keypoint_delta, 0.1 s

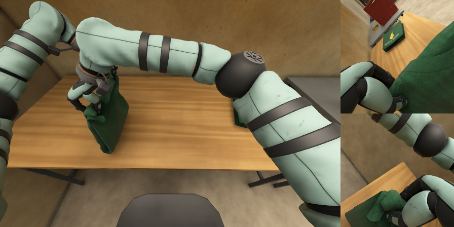R -232 262 228, 0 100 0, -99 0 -13, 7, tips 12 31 103, 14 51 105, 4 51 105. L -260 261 436, 0 100 1, -99 0 -13, 7, tips 12 -33 103, 15 -53 105, 3 -53 105. Base. Head 0 42. Camera 556, 0 76 64, 100 0 0

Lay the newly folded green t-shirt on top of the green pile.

R481499502492500500507500502t504524489i503482492m500491496 L478499502507499501492499499t504476488i501519492m501508497 B500500500 E500500
